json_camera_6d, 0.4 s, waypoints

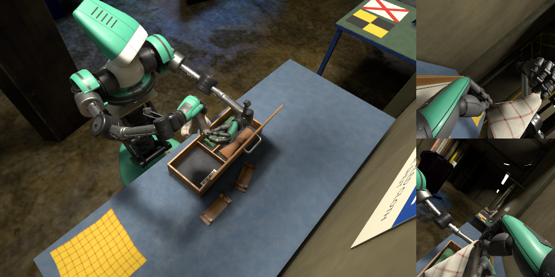R -46 -115 1043, 31 8 95, 47 -88 -8, 0, tips 17 43 125, 22 53 127, 5 44 123, -12 47 121, -28 49 109. L 6 -22 1124, -99 5 -15, -14 -73 67, 0, tips 13 -48 123, 22 -50 126, 3 -49 124, -13 -47 122, -27 -49 110. Base. Camera 2069, 2 -57 -82
{"right": {"position": [-0.046, -0.115, 1.043], "rotation": [-0.828, -0.470, 0.307, 0.471, -0.879, -0.075], "gripper": 0.000, "thumb": [0.017, 0.043, 0.125], "index": [0.022, 0.053, 0.127], "middle": [0.005, 0.044, 0.123], "ring": [-0.012, 0.047, 0.121], "little": [-0.028, 0.049, 0.109]}, "left": {"position": [0.006, -0.022, 1.124], "rotation": [0.078, -0.681, -0.728, -0.137, -0.731, 0.669], "gripper": 0.000, "thumb": [0.013, -0.048, 0.123], "index": [0.022, -0.050, 0.126], "middle": [0.003, -0.049, 0.124], "ring": [-0.013, -0.047, 0.122], "little": [-0.027, -0.049, 0.110]}, "base": [0.000, 0.000, 0.000]}

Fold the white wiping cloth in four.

{"right": {"position": [-0.046, -0.115, 1.043], "rotation": [-0.828, -0.469, 0.307, 0.470, -0.879, -0.076], "gripper": 0.000, "thumb": [0.021, 0.082, 0.101], "index": [0.018, 0.027, 0.114], "middle": [0.005, 0.038, 0.118], "ring": [-0.012, 0.047, 0.121], "little": [-0.027, 0.049, 0.109]}, "left": {"position": [0.006, -0.022, 1.124], "rotation": [0.078, -0.681, -0.728, -0.137, -0.731, 0.669], "gripper": 0.000, "thumb": [0.020, -0.083, 0.102], "index": [0.018, -0.026, 0.114], "middle": [0.005, -0.040, 0.119], "ring": [-0.013, -0.047, 0.122], "little": [-0.027, -0.050, 0.110]}, "base": [0.000, 0.000, 0.000]}
